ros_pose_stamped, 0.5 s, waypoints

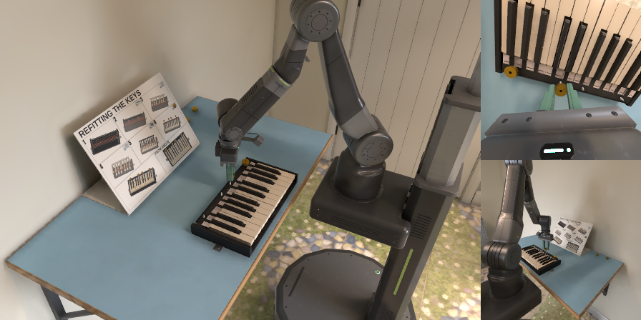R 426 170 85, 0 0 -100, -35 94 0, 22. Base. Camera -75 1109 1004, 35 -70 -63, -89 -45 1
pose: {position: {x: 0.4261, y: 0.1699, z: 0.0854}, orientation: {x: 0.180, y: -0.984, z: 0.000, w: 0.002}}
gripper: {position: 0.0224}
base: {forward: 0.0000, left: 0.0000, turn_left: 0.000}

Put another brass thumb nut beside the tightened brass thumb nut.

pose: {position: {x: 0.4265, y: 0.1683, z: 0.0802}, orientation: {x: 0.180, y: -0.984, z: 0.000, w: 0.002}}
gripper: {position: 0.0000}
base: {forward: 0.0001, left: 0.0000, turn_left: 0.000}
